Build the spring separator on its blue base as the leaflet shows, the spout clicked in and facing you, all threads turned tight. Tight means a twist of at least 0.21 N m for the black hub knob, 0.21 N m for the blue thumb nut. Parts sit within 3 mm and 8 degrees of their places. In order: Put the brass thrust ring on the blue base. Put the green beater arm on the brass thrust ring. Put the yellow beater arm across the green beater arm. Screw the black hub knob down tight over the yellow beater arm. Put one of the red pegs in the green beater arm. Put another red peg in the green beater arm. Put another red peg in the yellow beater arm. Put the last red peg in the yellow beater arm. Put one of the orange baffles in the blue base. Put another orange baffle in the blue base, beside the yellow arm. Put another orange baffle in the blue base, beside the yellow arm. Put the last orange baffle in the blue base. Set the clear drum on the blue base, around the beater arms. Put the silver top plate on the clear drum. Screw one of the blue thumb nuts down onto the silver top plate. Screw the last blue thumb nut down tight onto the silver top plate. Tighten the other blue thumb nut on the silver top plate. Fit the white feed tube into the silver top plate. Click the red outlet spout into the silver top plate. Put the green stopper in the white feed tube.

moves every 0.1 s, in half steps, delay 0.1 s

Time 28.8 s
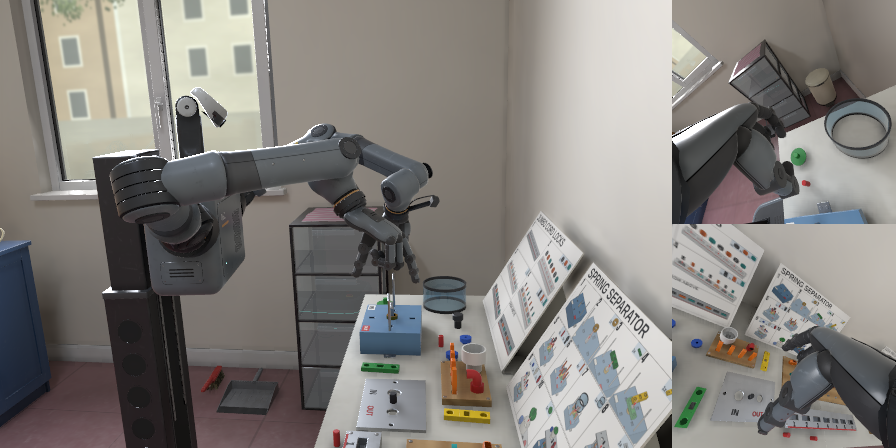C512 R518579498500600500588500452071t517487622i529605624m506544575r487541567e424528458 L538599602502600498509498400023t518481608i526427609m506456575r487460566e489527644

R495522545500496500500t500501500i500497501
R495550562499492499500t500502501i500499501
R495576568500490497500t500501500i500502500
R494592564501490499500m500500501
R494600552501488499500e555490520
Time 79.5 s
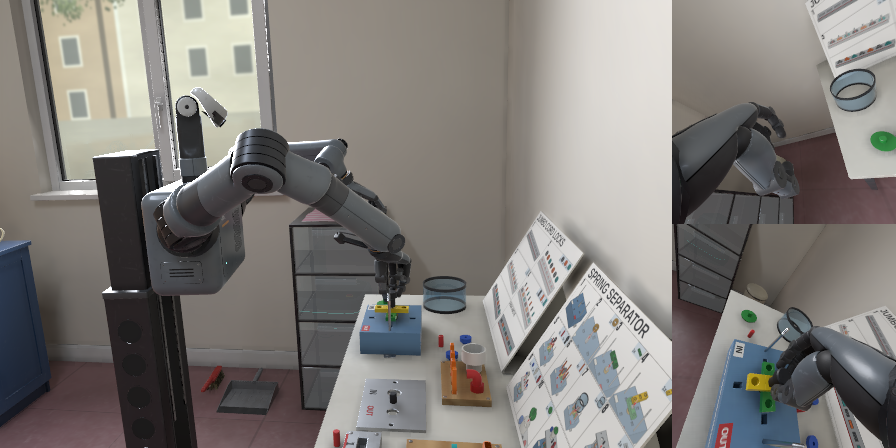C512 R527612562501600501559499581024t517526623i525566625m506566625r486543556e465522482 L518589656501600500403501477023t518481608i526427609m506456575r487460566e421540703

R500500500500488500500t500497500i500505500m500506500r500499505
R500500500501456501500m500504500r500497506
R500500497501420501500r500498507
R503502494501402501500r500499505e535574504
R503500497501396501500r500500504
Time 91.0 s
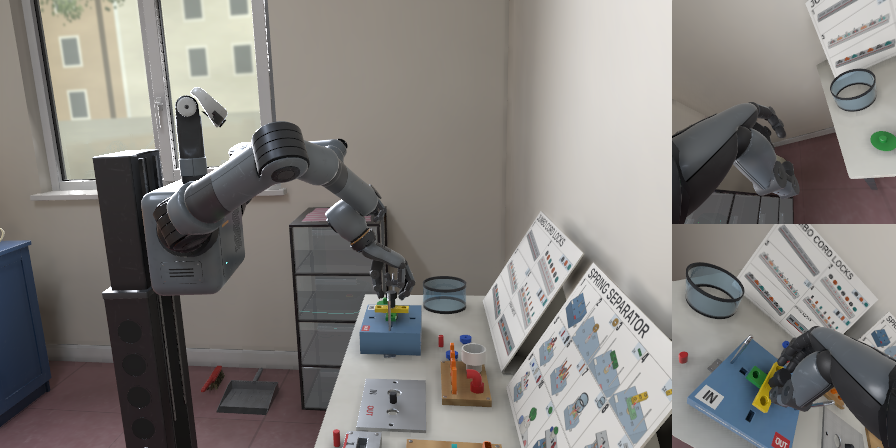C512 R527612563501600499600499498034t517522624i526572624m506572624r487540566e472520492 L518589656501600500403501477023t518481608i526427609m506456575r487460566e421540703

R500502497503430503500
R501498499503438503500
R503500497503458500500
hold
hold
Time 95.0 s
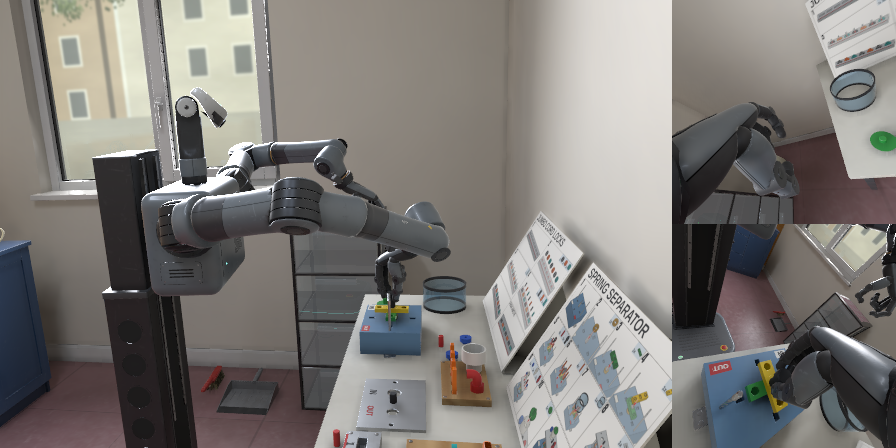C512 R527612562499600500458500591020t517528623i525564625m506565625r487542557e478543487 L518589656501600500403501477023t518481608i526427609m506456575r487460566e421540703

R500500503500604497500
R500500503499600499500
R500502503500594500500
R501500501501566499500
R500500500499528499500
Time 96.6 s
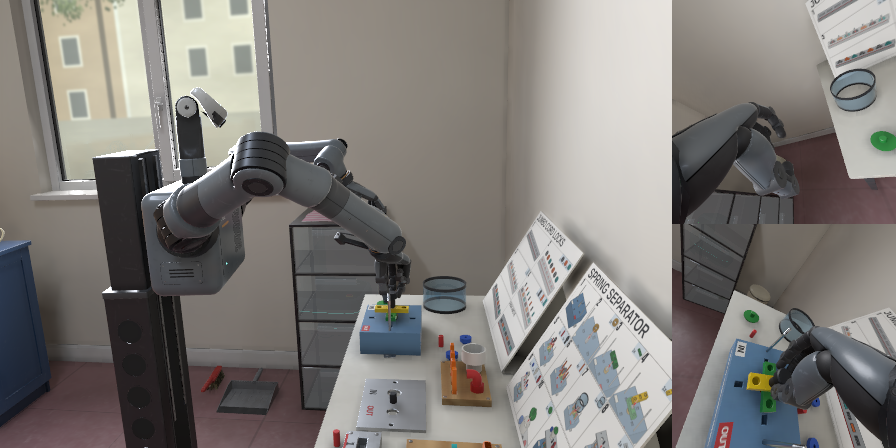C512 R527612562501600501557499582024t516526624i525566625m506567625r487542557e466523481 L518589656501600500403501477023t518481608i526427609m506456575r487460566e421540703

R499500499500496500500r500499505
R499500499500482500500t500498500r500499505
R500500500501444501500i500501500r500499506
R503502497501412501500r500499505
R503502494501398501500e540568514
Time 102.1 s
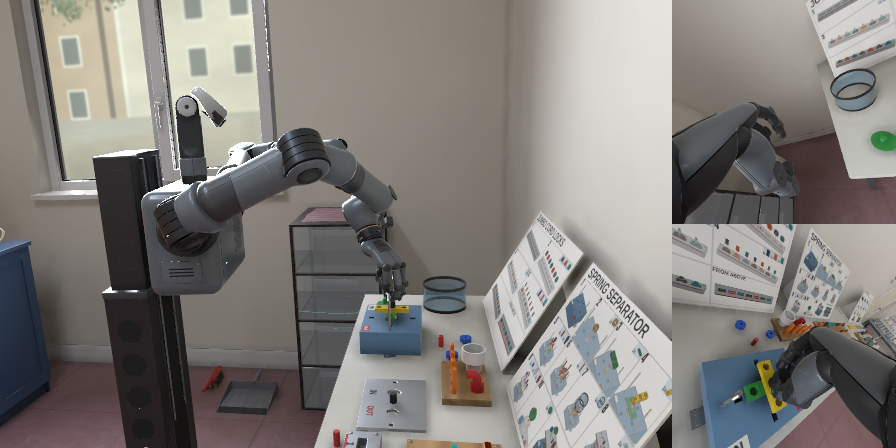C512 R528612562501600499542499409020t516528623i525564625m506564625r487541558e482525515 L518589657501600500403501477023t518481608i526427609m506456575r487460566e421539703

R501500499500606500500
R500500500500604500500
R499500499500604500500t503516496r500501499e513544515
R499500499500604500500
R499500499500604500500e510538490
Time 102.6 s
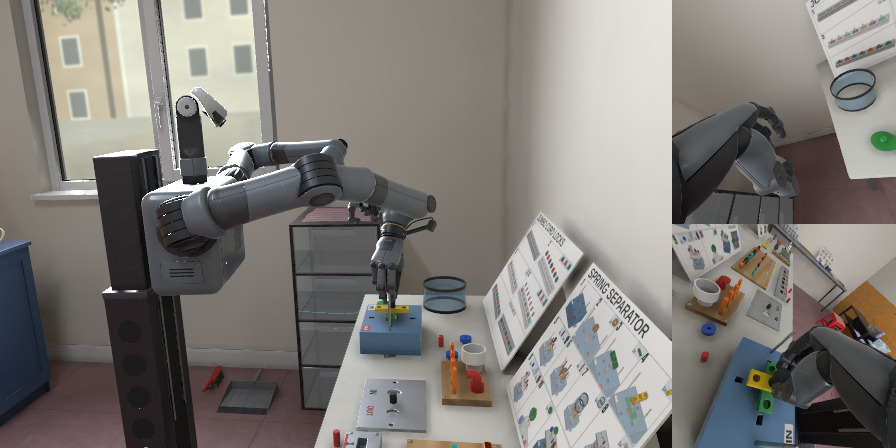C512 R528612562500600499447499415020t516528623i525564625m506564625r487542557e488538523 L518589656501600500403501477023t518481608i526427609m506456575r487460566e421540703

R500500497500604500500
R500500497500604500500
R499500499500604500500
R499500499500604500500
R499500499500604500500e482496418
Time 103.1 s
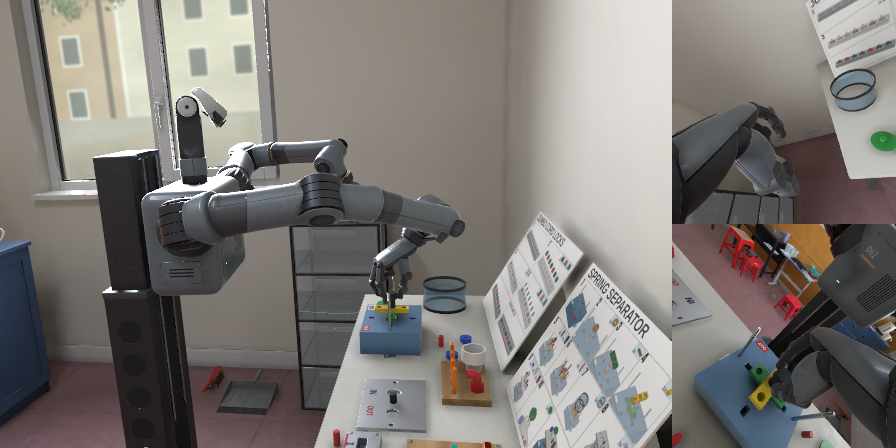C512 R528612562499600500400499497020t517528623i525564625m506564625r486543556e489546514 L518589656501600500403501477023t518481608i526427609m506456575r487460566e421540703

R497500497501604499500
R497500500501604499500
R497500500501604499500
R497500500501604499500
R497500500501604499500
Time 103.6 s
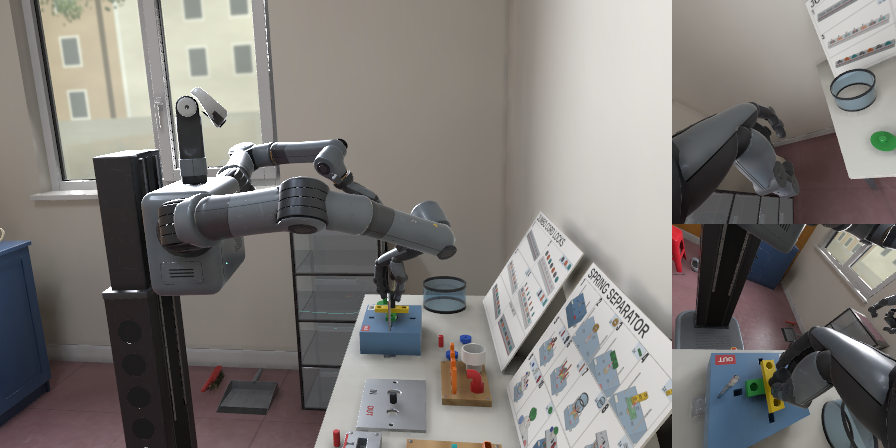C512 R527612562499600500443500582020t517528624i525564625m506564625r486543556e481544491 L518589656501600500403501477023t518481608i526427609m506456575r487460566e421540703

R497500500500604500500e445458441
R497500500499604499500
R497500503500602497500
R497500503500594497500
R499500501500560497500
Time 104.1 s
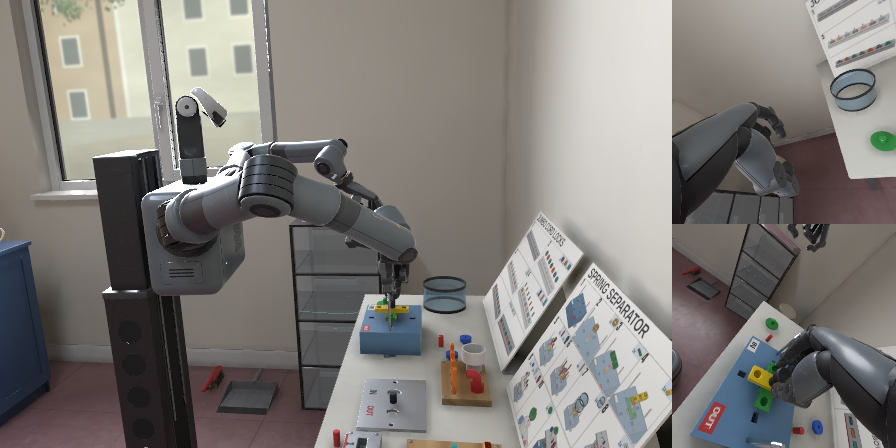C512 R527612562500600500537500593020t517528624i525564625m506564624r486543556e468530479 L518589656501600500403501477023t518481608i526427609m506456575r487460566e421540703

R497500500500522497500
hold
hold
R499500501500496500500t502512497i499494498m500493498
R499500501500494500500t501505499i500497499m500497499
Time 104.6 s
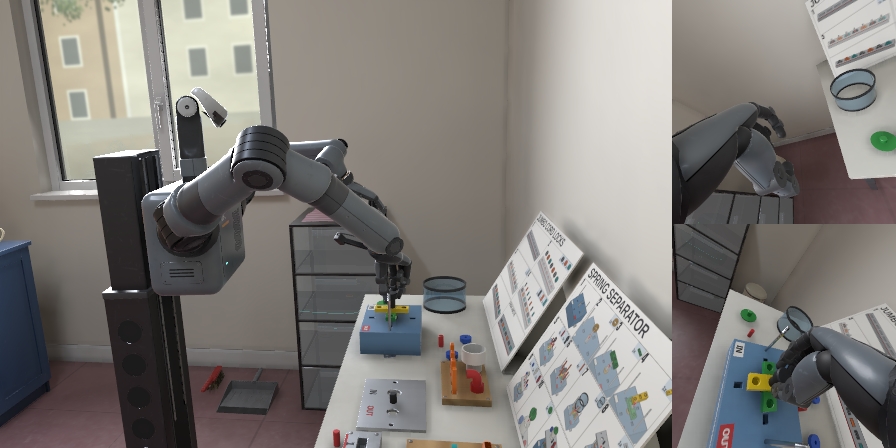C512 R527612562501600501560499580020t517528624i525564625m506564625r486543556e466521483 L518589656501600500403501477023t518481608i526427609m506456575r487460566e421540703

R497500500500494500500t500499500i500501500m500501500
R497500500499494499500t500499500i500501500m500501500
R499500501499494499500t500498500i500502500m500502500
R499500501500494500500t500498500i500502500m500502500
Rt500495500i501505500m500505500r500500501
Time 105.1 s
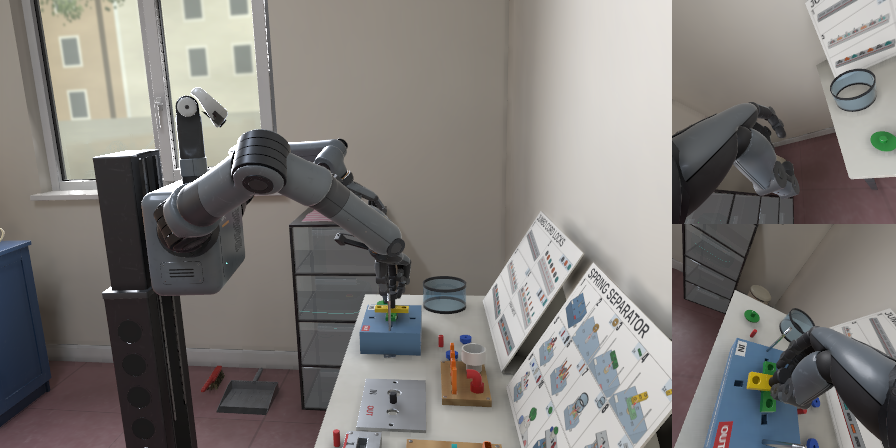C512 R527612562501600501556499583024t517526624i525566625m506566625r486543556e466523482 L518589656501600500403501477023t518481608i526427609m506456575r487460566e421540703

R499500499500488500500r500499505
R500500500500452500500t500498500
R501500496501416501500r500499505e525582480
R504500493501400501500r500499505
R503500497503396500500r500499505
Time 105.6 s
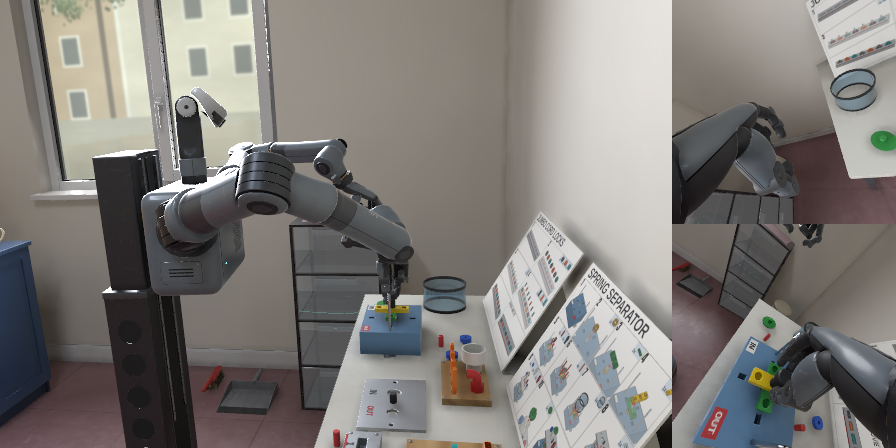C512 R527612562500600500524500597033t517522624i526571625m506571625r487542562e469533478 L518589656501600500403501477023t518481608i526427609m506456575r487460566e421540703

R501500501501394501500
R500500503501394501500
R501500501501396501500
R503500500499396501500
R501500501499396501500e537510597
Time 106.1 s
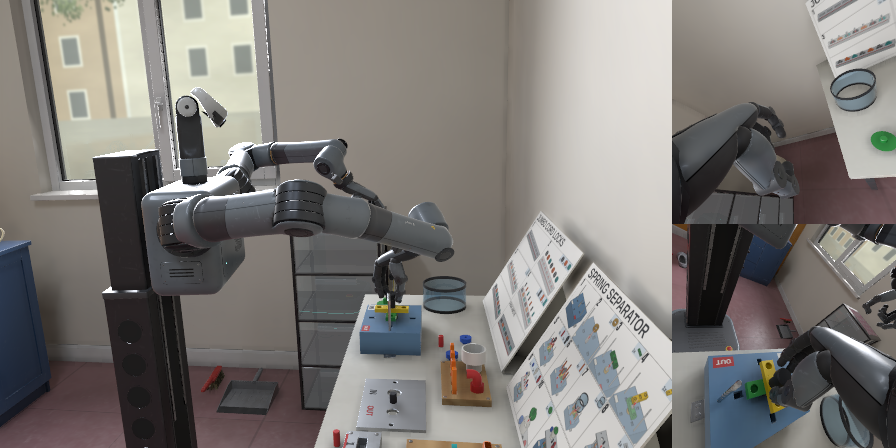C512 R527612561500600502432498574033t517522624i526571625m506571625r487541566e482546493 L518589656501600500403501477023t518481608i526427609m506456575r487460566e421540703

R500500503497396500500
R500498503499394499500
R501498501499394499500
R501498501497396500500
R500500500497396500500e497464552
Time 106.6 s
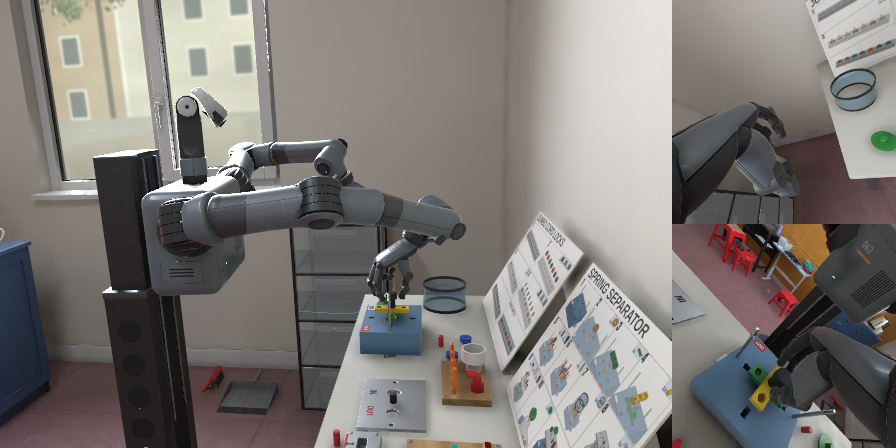C512 R528613562499600501401499484033t517522624i526571625m506571625r487541566e489547516 L518589656501600501403501477023t518481608i526427609m506456575r487460566e421540703

R500500500499396499500
R501498501499396499500
R501498501499396499500
R500498500499396499500
R500498500500396500500
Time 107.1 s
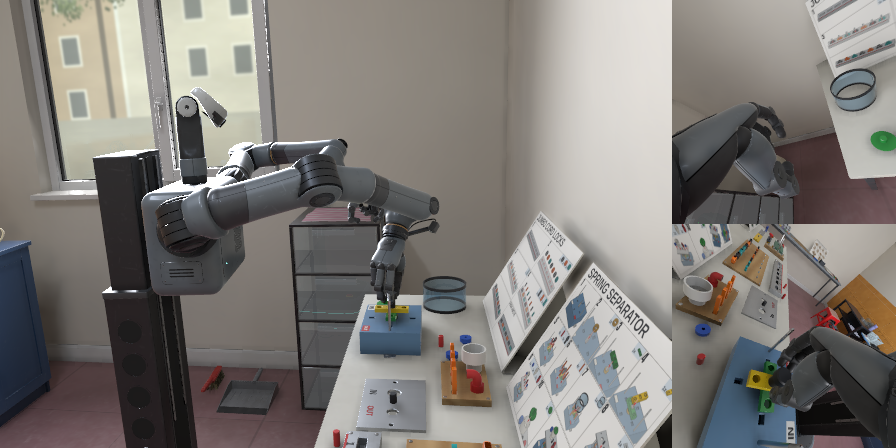C512 R528613562499600500459499409033t517522624i526571625m506571625r487541566e487536523 L518589656501600500403501477023t518481608i526427609m506456575r487460566e421540703

R501498501500396500500
R499498501500396500500
R499498501500404500500e474456455
R499498501500440500500
hold
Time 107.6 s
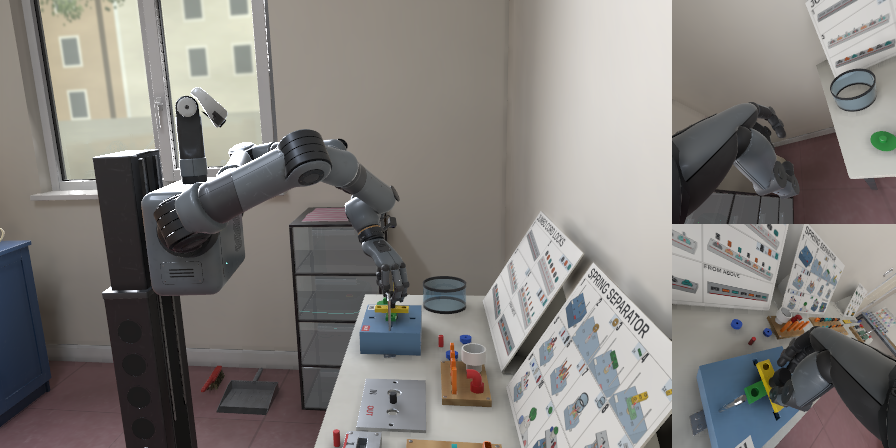C512 R528613562501600499553499415033t517522624i526571625m506571625r487541566e481523514 L518589656501600500403501477023t518481608i526427609m506456575r487460566e421540703

R500500500
hold
hold
hold
R499500499500502500500t500503500i500496500m500496500
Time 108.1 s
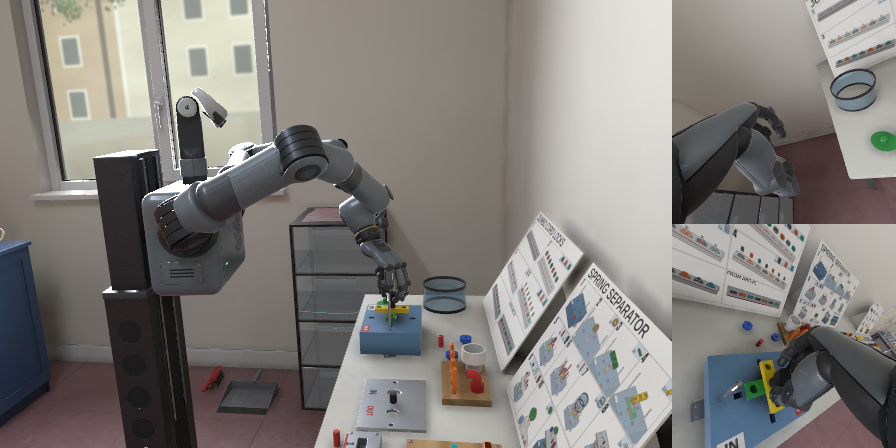C512 R528613562501600499560499420033t517522624i526571625m506571625r487541566e481522513 L518589656501600500403501477023t518481608i526427609m506456575r487460566e421540703

R500500500500504500500t500506500i499494500m500494500
R500500500500506500500m500494500
R500500500500506500500t500505500i499494500m500494500
R500500500500506500500t500499500i499494500m500497500
R500500500500506500500t501507498i500496499m500496498
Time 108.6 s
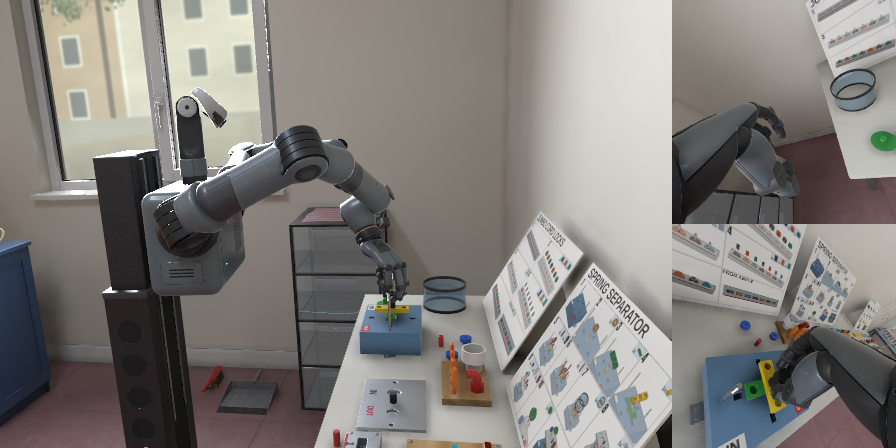C512 R528613562501600499557499418023t516526624i525566625m506565625r487541566e481523514 L518589656501600500403501477023t518481608i526427609m506456575r487460566e421540703

R499500501500504500500t502521493i499491496m500491495r500500498
R499500501500512500500t504533488i499486494m500485493r500500497
R500500500500548500500t505534486i499484494m500484492
R500498497500586500500i499483494m500483492r500500497
R500500497500602500500r500500497
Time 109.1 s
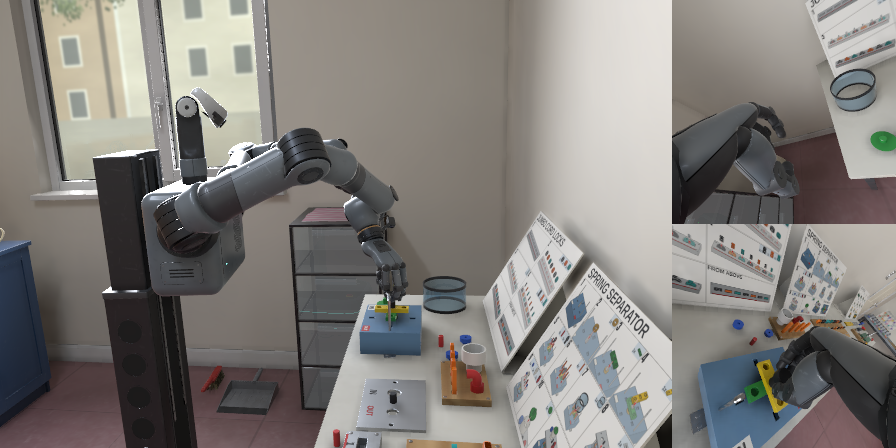C512 R528613562500600499541499409019t516529623i525564624m506564624r487541564e482525516 L518589656501600500403501477023t518481608i526427609m506456575r487460566e421540703

R500500497499604499500
R499500499499604499500r500500497
R499500499500606500500
R497500497500606500500
R497500497500604500500r500501498e507534484
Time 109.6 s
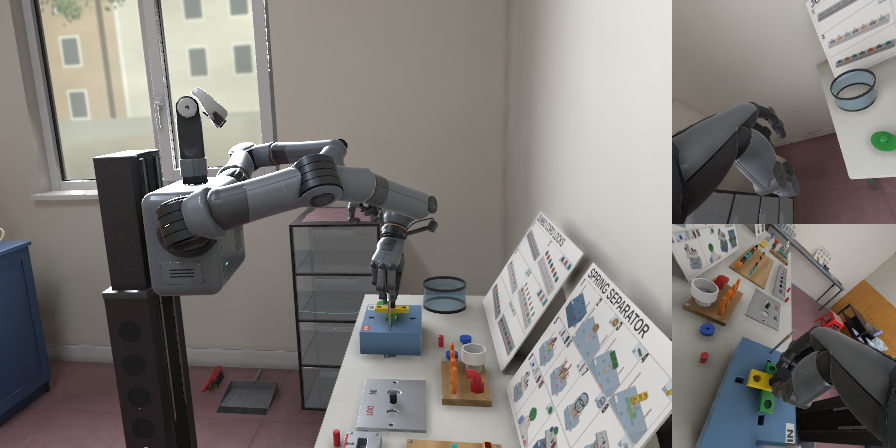C512 R528613562499600499445499416019t516529623i525564624m506564624r487541560e488539523 L518589656501600500403501477023t518481608i526427609m506456575r487460566e421540703

R497500497499604499500
R496500499499598499500
R497500500500560500500r500501499
R497500500500520500500
hold
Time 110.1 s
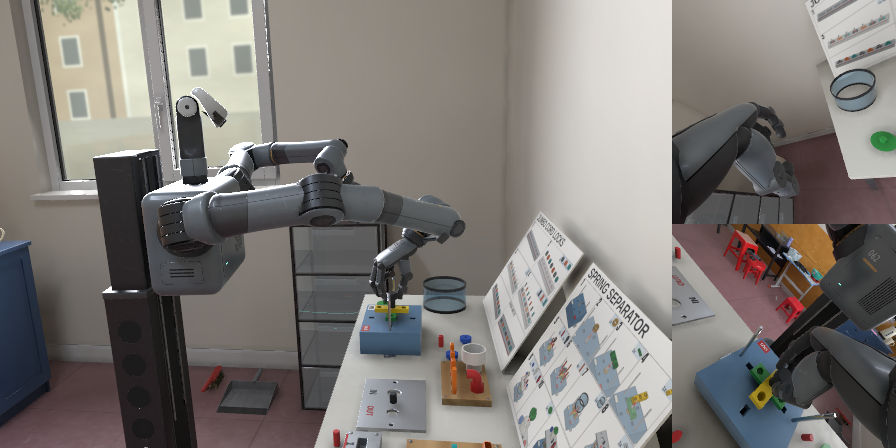C512 R528613562498600500401498487019t516529623i525564624m506564624r487542557e489546517 L518589656501600501403501477023t518481608i526427609m506456575r487460566e421540703

hold
hold
hold
R497500500501544499500
R497500500500582497500
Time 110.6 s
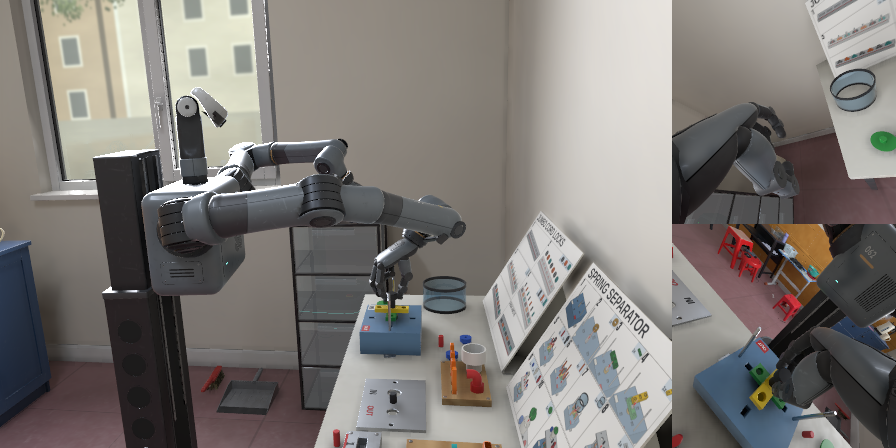C512 R528613562499600499400499492019t517529623i525564624m506564624r486542557e489546516 L518589656501600500403501477023t518481608i526427609m506456575r487460566e421540703

R497498500500560500500
R497498500501522501500
R499500501500504500500
hold
hold
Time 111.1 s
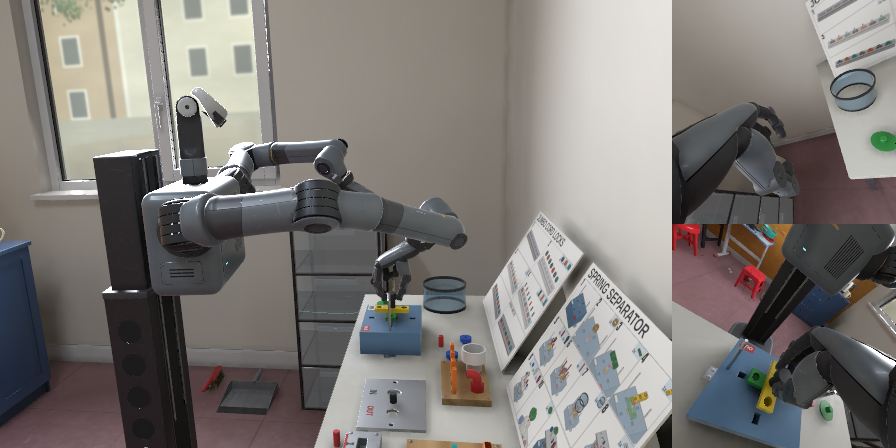C512 R528613561499600500404499529019t516529623i525564624m506564624r486542557e487547507 L518589656501600500403501477023t518481608i526427609m506456575r487460566e421540703

hold
R497500500500544500500
R496500501499582499500
R497498500500562500500
hold
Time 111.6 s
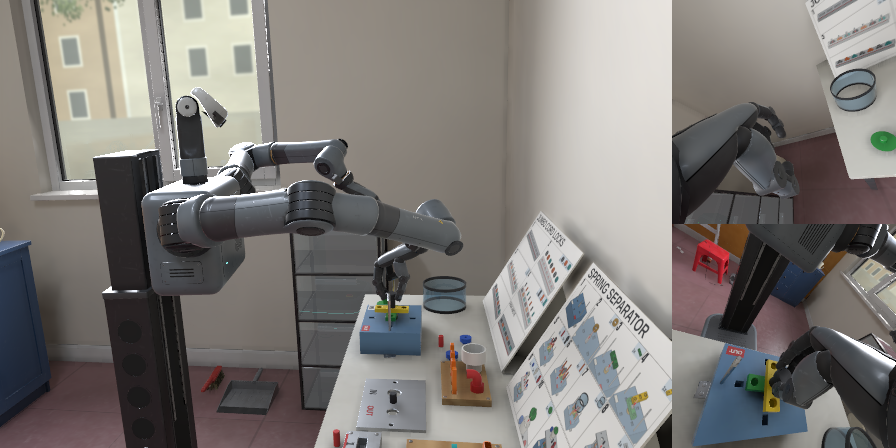C512 R527613561499600500421499561019t515529623i525563624m506564624r486542557e485547499 L518589656501600500403501477023t518481608i526427609m506456575r487460566e421540703

hold
hold
hold
hold
R499500501499542499500
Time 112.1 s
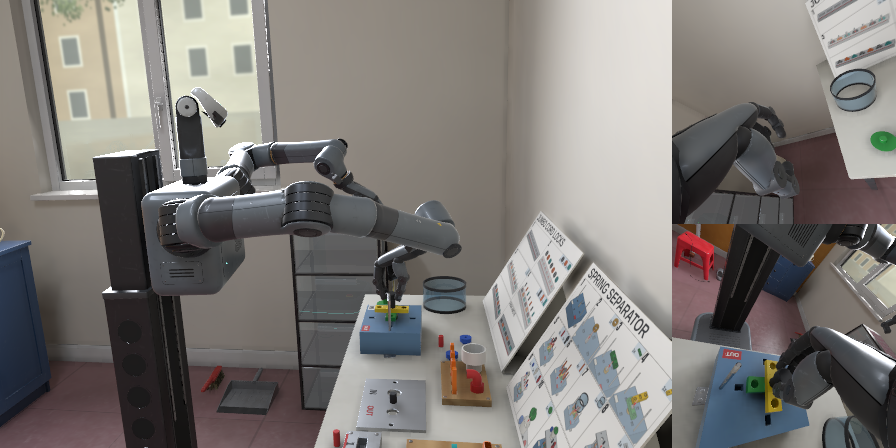C512 R527613561499600501423499564019t515529623i525563624m506564624r486542557e484546497 L518589656501600500403501477023t518481608i526427609m506456575r487460566e421540703

R499500501499578499500e465480435
R499498501501558499500
hold
R501498501500504500500t509533486
hold
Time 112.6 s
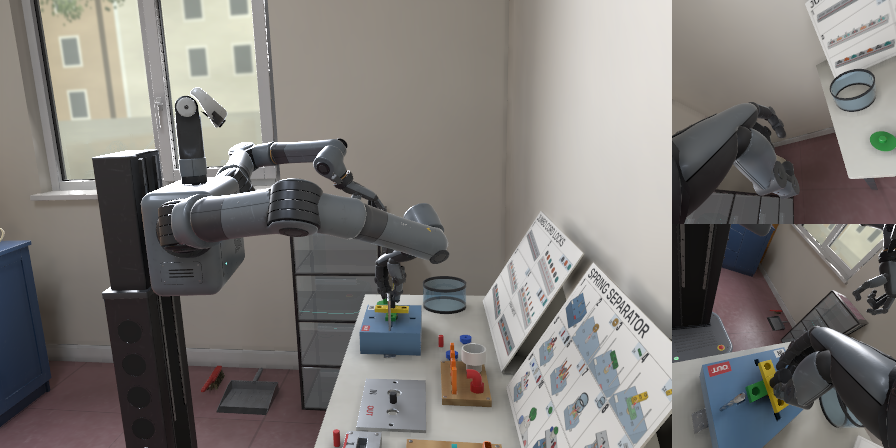C512 R527613561499600501452499588019t513529623i525563624m506565624r486542557e479544488 L518589656501600501403501477023t518481608i526427609m506456575r487460566e421540703

hold
hold
R499500501500534500500
R499500501500562500500t510533486m500483493
R499498501500546500500
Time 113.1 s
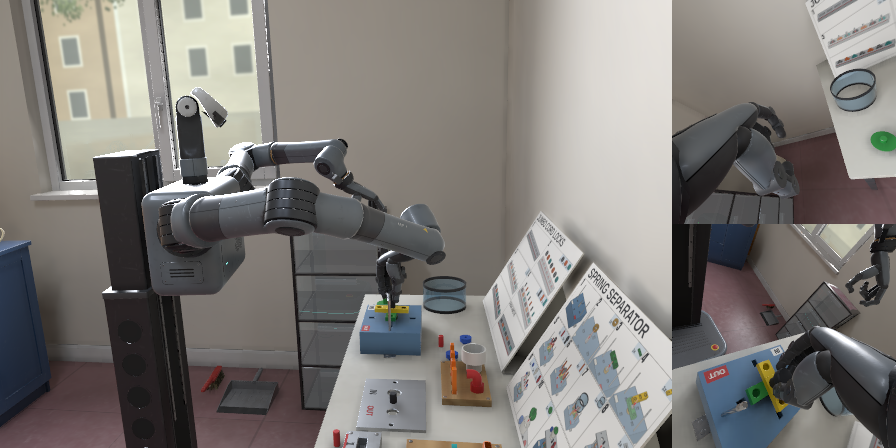C512 R527613562499600501468499595019t514528623i525563624m506564624r486542557e477543486 L518589656501600500403501477023t518481608i526427609m506456575r487460566e421540703

R500498500500518500500
hold
hold
hold
R499500501500534500500
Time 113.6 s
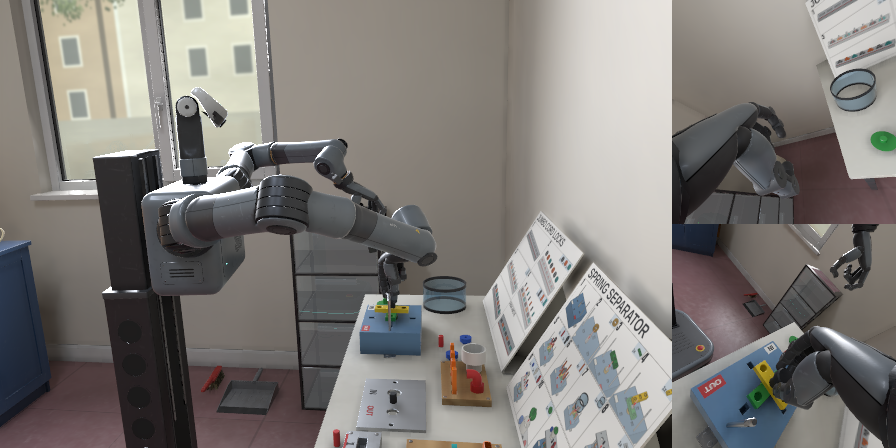C512 R527613562500600501481499598019t514528623i525563624m506564625r486542557e474541482 L518589656501600500403501477023t518481608i526427609m506456575r487460566e421540703

R500500503500560500500
R499498501500544500500
R500498500500518500500t511534485
hold
hold
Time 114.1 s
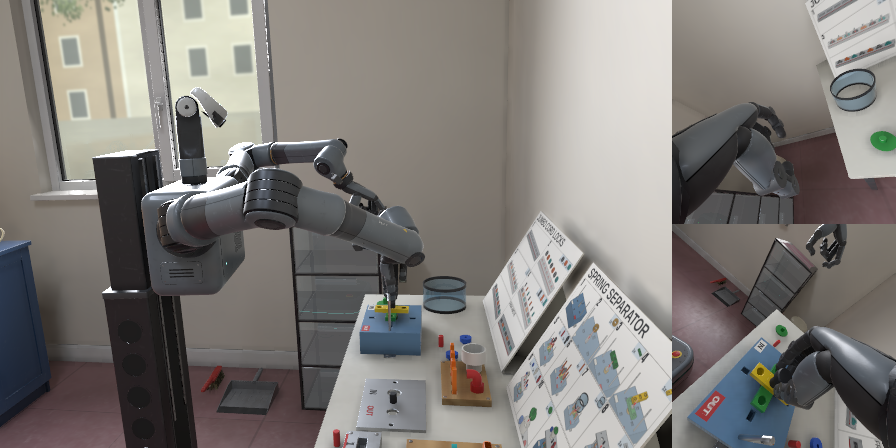C512 R527613562500600501510499600019t513529623i525563624m506565625r486542557e470538478 L518589656501600500403501477023t518481608i526427609m506456575r487460566e421540703

Rt513534486
hold
hold
hold
R500500500499526499500
R499500501499546499500
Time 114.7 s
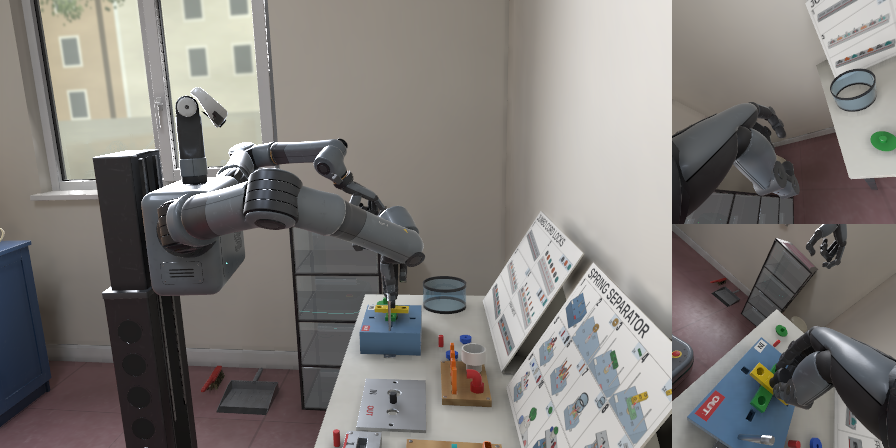C512 R527613562500600501509499600019t514529623i525563624m506564625r486542557e470538478 L518589656501600500403501477023t518481608i526427609m506456575r487460566e421540703

R500498500500534500500t514534485m500483492
R503498500500514500500
hold
hold
hold
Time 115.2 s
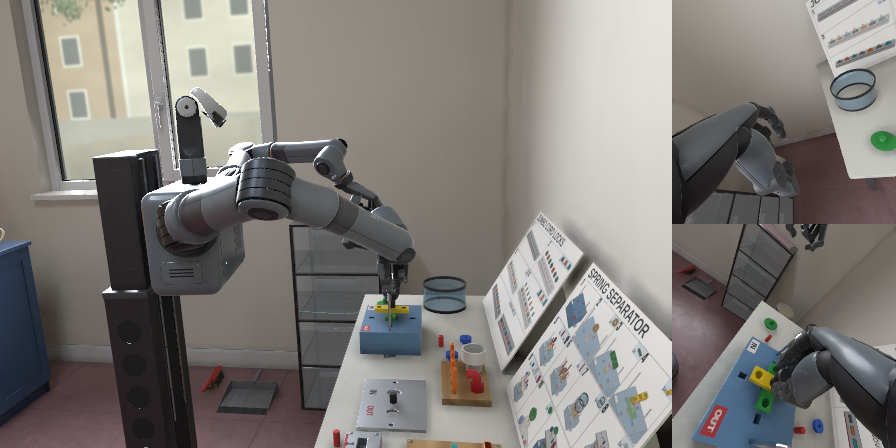C512 R527613562500600501530499595018t517529623i525562624m506565625r486542557e468534477 L518589656501600500403501477023t518481608i526427609m506456575r487460566e421540703

Rt503530487m500481492
Rt501523491i499490496m500486494
Rt497505498i500497499m500495498
Rt497497501i500501500m500501500
Rt497496501i500502500m500501500
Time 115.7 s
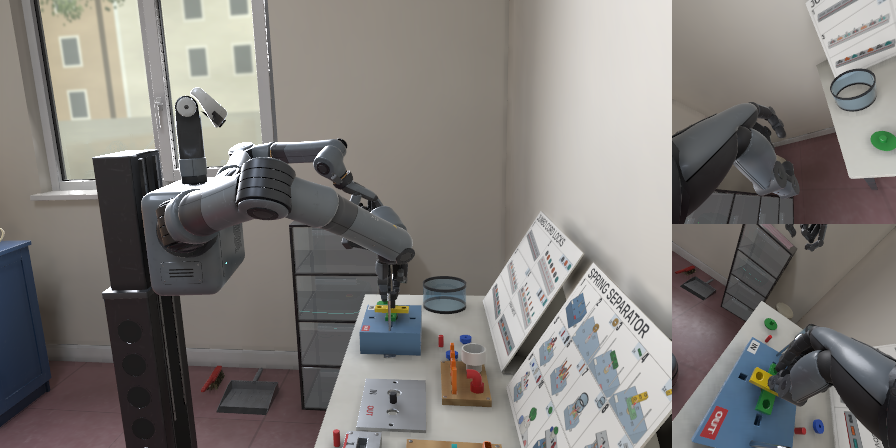C512 R526613562500600501531499595013t526533622i525560624m506565625r486542557e468533477 L518589656501600500403501477023t518481608i526427609m506456575r487460566e421540703

Rt497497500i500503500m500502500
Rt498497500i500503500m500502500
Rt497494500i501506500m500505500r500499501
Rt495492501i501508501m500505500r500499505
Rt494493501i501508501r500498506
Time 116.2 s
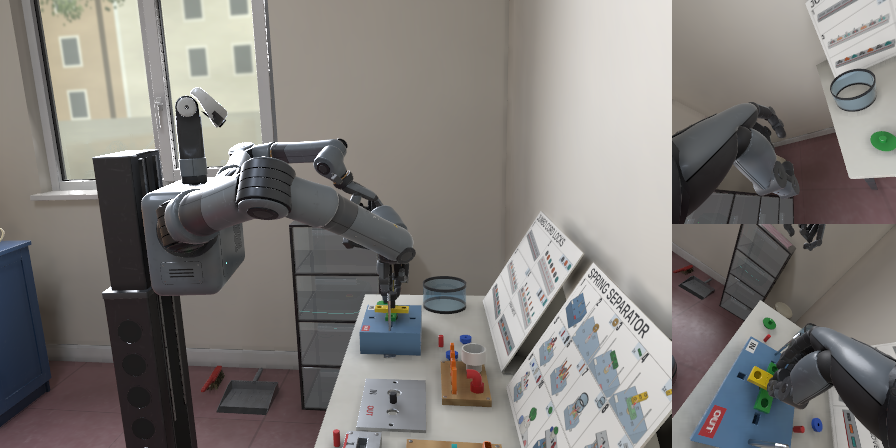C512 R527612562501600501531499595024t524527623i525566624m506568625r487542557e468533477 L518589656501600500403501477023t518481608i526427609m506456575r487460566e421540703

Rt495497500i500504500r500499506
Rr500499505
Ri500499500
Rr500500502
hold
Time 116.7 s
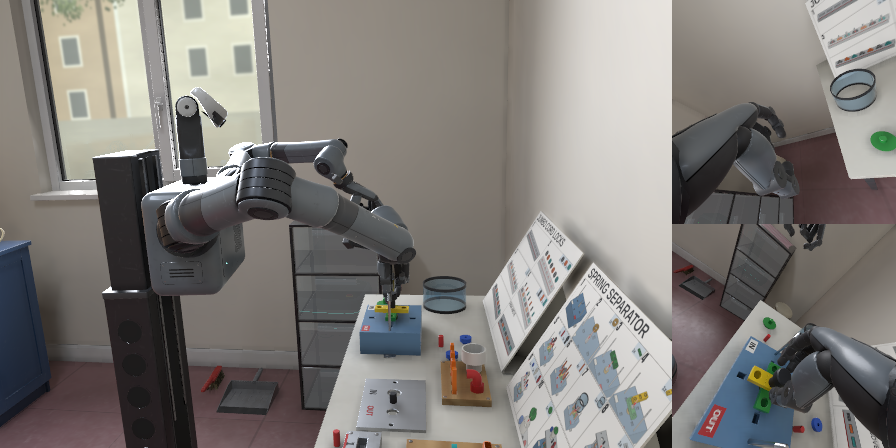C512 R527612562501600501531499595035t517521623i526572625m506572625r487540566e468533477 L518589656501600500403501477023t518481608i526427609m506456575r487460566e421540703

hold
Lt500500501i500499502m500500501
Lt499505508i500492510m500499512
Lt499516515i501480515m500489532
Lt500527513i502474511m500461545
Lt500525506i502480504m500440535
Li501491500m500455517
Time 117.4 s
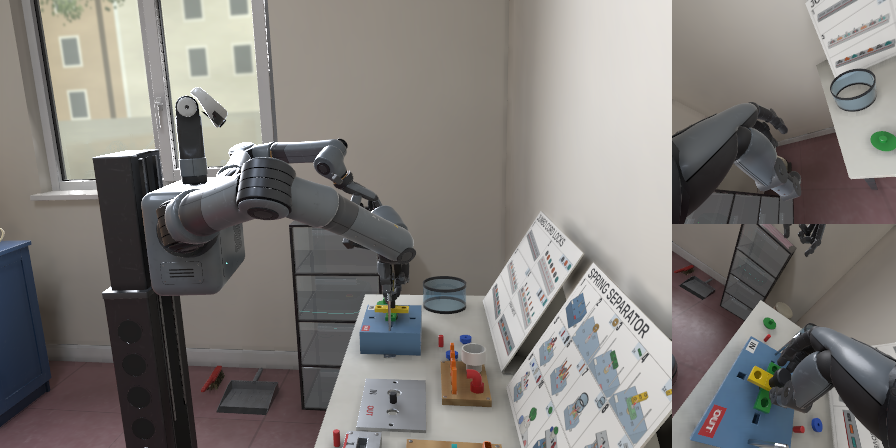C512 R527612562500600501531499595034t517521623i526572625m506572625r487540566e468533477 L518589656501600500403501477054t516496622i528406624m506445608r487460566e421540703

Li500496500m500475502
Lt500503499i500497499m500489499
hold
R500498500 L500498500t500493502i500502501m500503500
R500484500 L501484490t500487501i499506500m500511500
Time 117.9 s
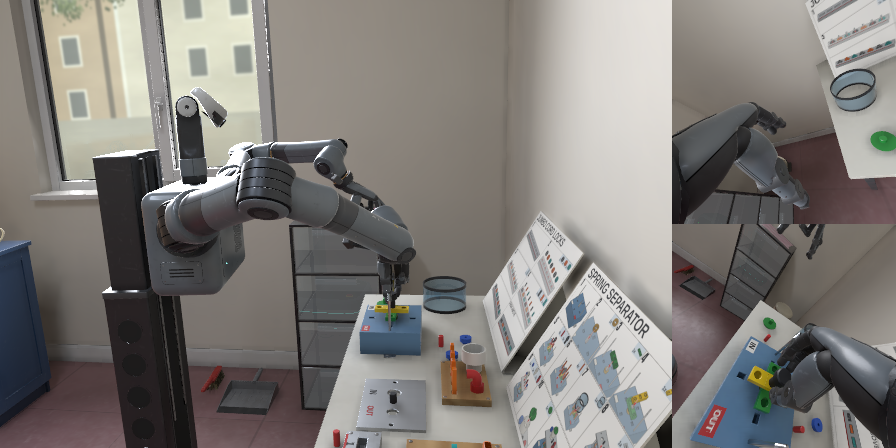C512 R527612562500600501531499595034t517521623i526572625m506572625r487540566e468533477 L518589656501600500403501477096t516512622i529397625m506394624r487460566e421540703

R499464499500498500500 L504470476t500483501i499510500m500513500
R498444493500480500500e490482499 L508476446500504500500i499511500m500512500
R497432483500460500500e493494496 L513490418500506500500t500489500i499510500m500512500
R495428465500436500500e499506496 L516506404500506500500t500487500i499511500m500512500
R492430445500416500500e509510503 L517518399500508500500t500487500i499510499m500512500
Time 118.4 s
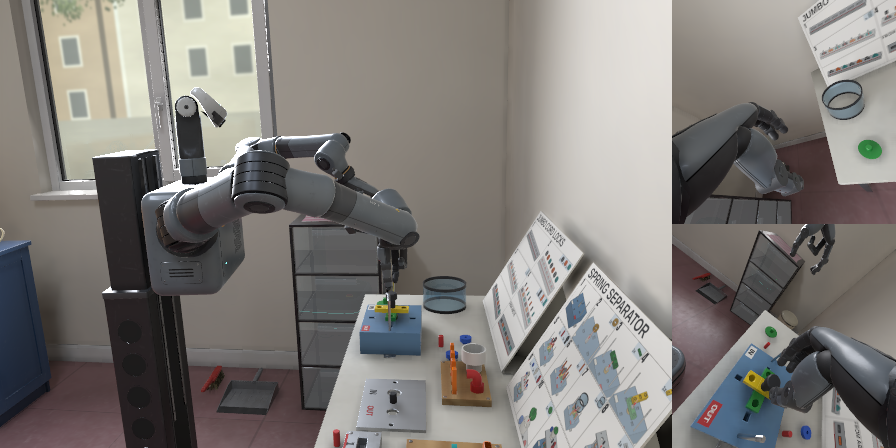C512 R526601561501600501516499599034t517521623i526572625m506572625r487540566e466531477 L519585645501600500402501479066t517494623i527410625m506411624r487460566e430534701

R488440435500406503500e517508514 L516530401500508500500t500490500i499510500m500512500
R486452434499404501500e524504524 L513538406499508501500t500491500i499512500m500512500e586458452
R486464434499404501500e527504529 L513548412499510501500t500492500i499512500m500512500
R486470434499404501500e527500532 L514554416499510499500t500492500i499508500m500505500
R488476435499404501500e523498531 L512566422499508499500t500497500i499506500m500504500
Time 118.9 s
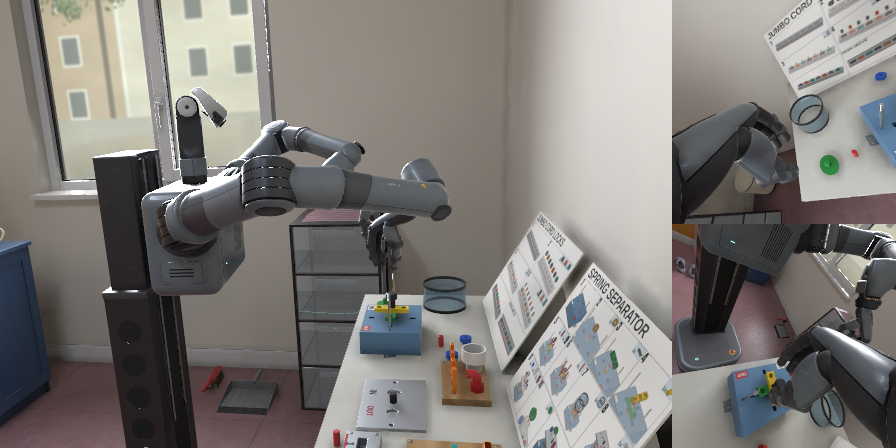C512 R523586544501600501437500577034t517521623i526572625m506572625r487540566e470532480 L524593619500600501401500487031t517477624i526428625m506430625r487460566e453523689

R489480437496404501500e516488529 L510572429499508499500i500501500m500501500
R488484438496404501500 L506582442499508499500t500498499i500503499m500503499r500500499
R486484439496406501500e496462521 L506588456499508499500t500499500i500501500m500501500r500500501
R486486437497406500500e479432524 L504586470499506499500t500498500i500502500m500501500r500500501
R486486437497404500500e468428516 L501578484499504499500t501495499i500503499m500502499r500500498
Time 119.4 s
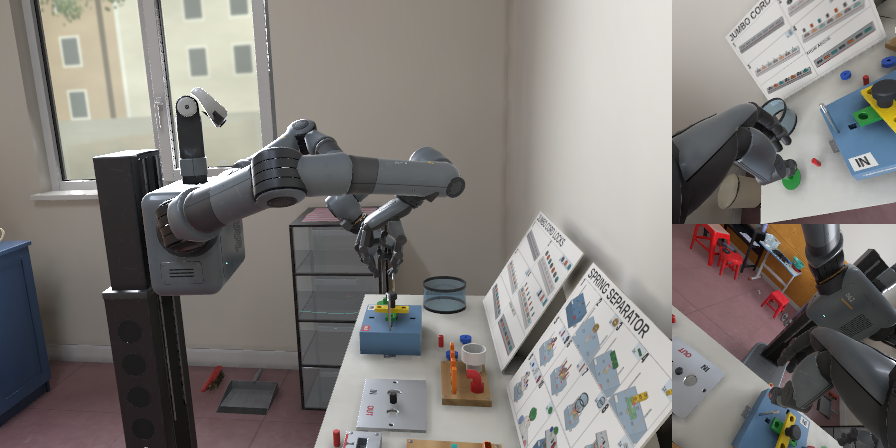C512 R519581527501600501400501498034t517521623i526572625m506572625r487540566e472528486 L527614601501600500400501495022t517472623i525434624m506435624r487460566e474524673

R485488435497404500500e463450495 L500560494t500499500i500501500m500500501r500500499
R485492435497404500500e453460479 L501540499500502500500t500501500i500499500m500499500r500500501
R486496434497406500500e442462471 L500520500r500500502
R486496434497406500500e433474457 Lr500500501
R485496432497404500500e421492440
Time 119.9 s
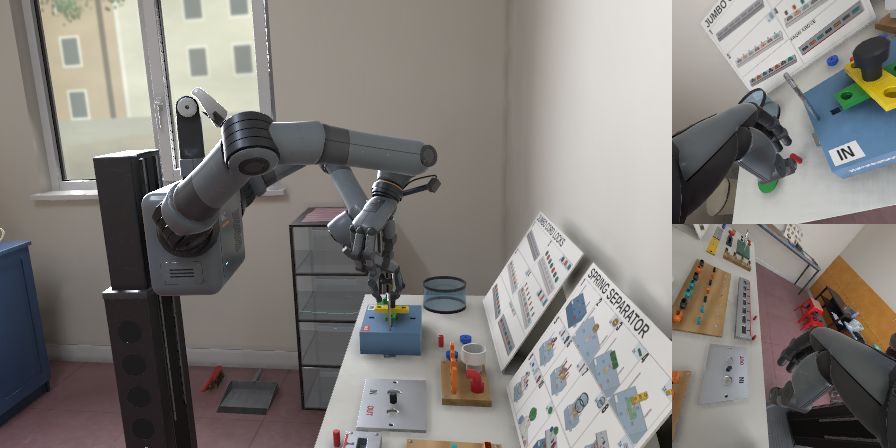C512 R516579509501600501439501421034t517521623i526572625m506572625r487540566e460514483 L527629598500600500400500497020t517471623i525435624m506434624r487460567e481530668

R485500430499404501500
R485504427499404501500
R486506425497404500500
R485510421499406499500
R482516418500406500500 L500500500
